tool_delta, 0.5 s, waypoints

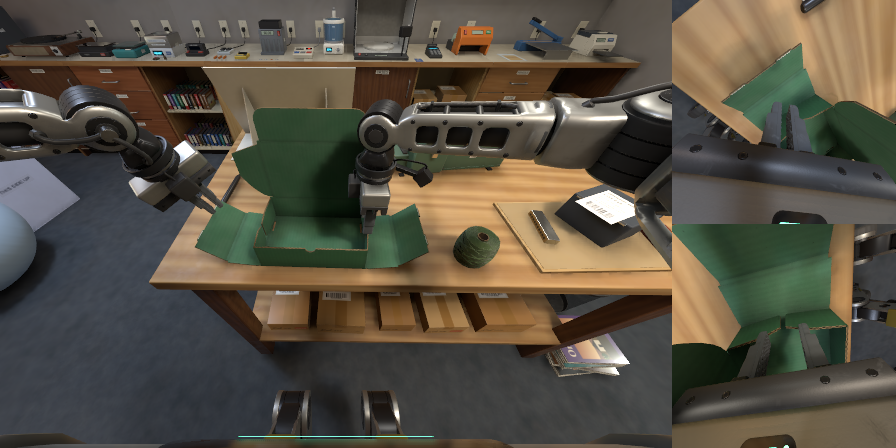R 68 365 332, 0 100 -1, -3 -1 -100, 38. L -254 319 334, 17 95 27, 70 -31 64, 8. Base. Head 0 49. Camera 440, 0 75 66, 100 0 0

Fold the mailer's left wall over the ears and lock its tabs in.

R501497509500500500499 L556451544472506573492 B500500500 E499500
